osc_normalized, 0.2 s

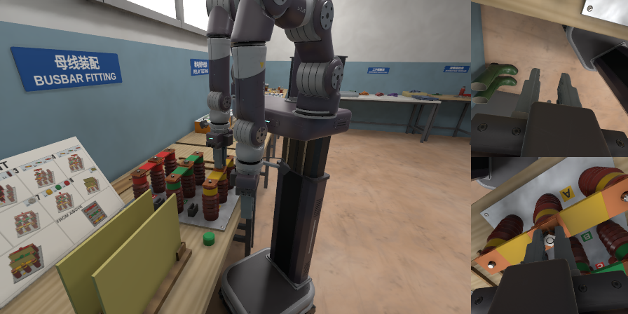R 279 -15 1018, 1 2 -100, 90 43 1, 16. L 323 227 983, 0 0 -100, -70 -72 0, 27. Base. Camera 618 631 1351, -49 -78 -39, -85 53 1

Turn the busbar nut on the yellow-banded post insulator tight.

[0.006, 0.000, -0.002, 0.007, 0.008, -0.694, 0.80, 0.000, 0.000, 0.000, 0.000, 0.000, 0.000, 0.43, 0.000, 0.000, 0.000]
